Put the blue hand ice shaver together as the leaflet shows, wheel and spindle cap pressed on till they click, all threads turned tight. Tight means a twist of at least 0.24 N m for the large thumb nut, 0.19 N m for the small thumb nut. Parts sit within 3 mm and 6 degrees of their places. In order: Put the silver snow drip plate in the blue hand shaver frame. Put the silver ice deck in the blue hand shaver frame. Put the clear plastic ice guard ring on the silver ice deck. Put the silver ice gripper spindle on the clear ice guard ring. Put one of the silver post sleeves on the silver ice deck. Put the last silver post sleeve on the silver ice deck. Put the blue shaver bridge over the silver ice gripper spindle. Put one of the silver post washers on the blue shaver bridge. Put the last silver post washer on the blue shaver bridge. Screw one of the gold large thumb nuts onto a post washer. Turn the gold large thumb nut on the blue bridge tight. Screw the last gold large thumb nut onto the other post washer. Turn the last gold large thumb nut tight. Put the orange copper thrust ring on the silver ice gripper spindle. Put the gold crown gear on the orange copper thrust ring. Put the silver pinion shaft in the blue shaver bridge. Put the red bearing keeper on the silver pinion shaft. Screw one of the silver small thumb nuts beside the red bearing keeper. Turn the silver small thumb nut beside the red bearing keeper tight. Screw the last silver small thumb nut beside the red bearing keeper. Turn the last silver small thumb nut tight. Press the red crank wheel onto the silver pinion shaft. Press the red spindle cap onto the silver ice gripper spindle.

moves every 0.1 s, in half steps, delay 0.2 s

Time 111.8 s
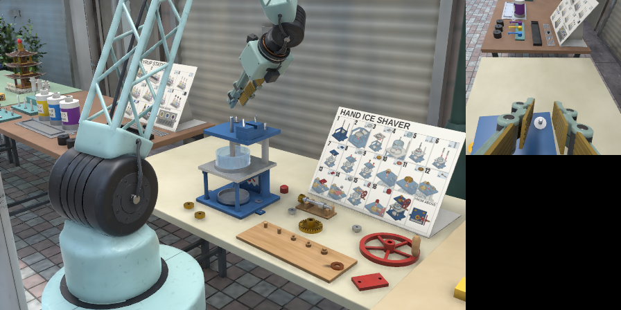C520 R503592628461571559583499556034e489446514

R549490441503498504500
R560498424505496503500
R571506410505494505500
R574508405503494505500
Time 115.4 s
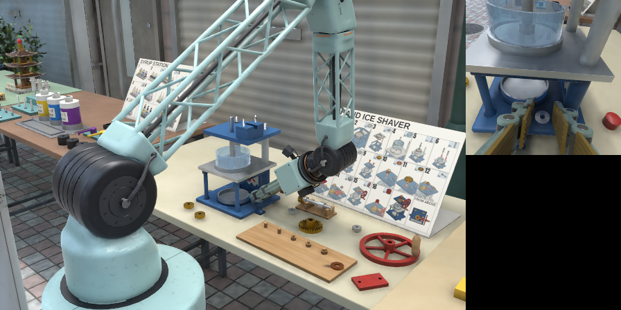C520 R518662598447559561576500565034e546496532

R498506502500502498490
R498506502500502498490
R498506502498500500490
hold
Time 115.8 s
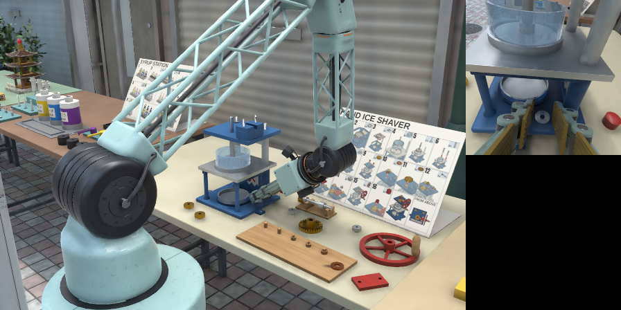C520 R518662598448558562576500564034e546496533

R498506500500500500490
R498506500500500500490
hold
hold
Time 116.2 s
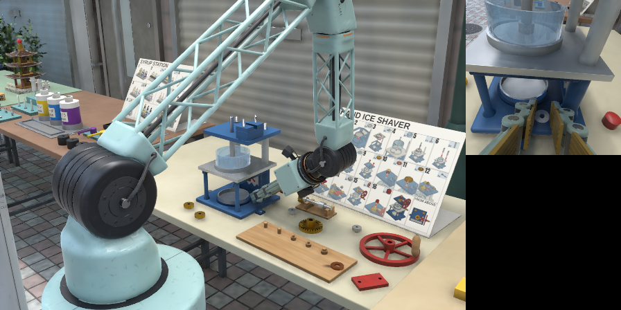C520 R518662598448558562576500564024e546496533

hold
hold
R501496496
R508486488
R524466470500500498504
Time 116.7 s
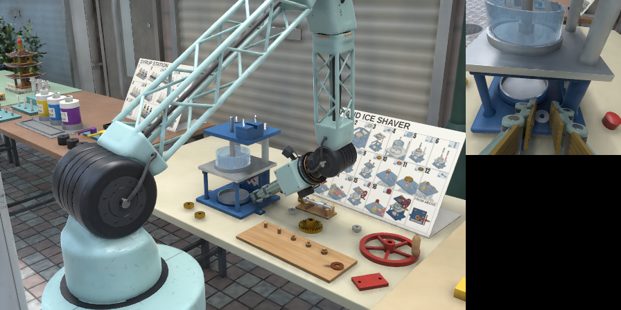C520 R518662598447558562576500565024e546496533

R536450456
R541442451
R536444458
R528440468498498502500
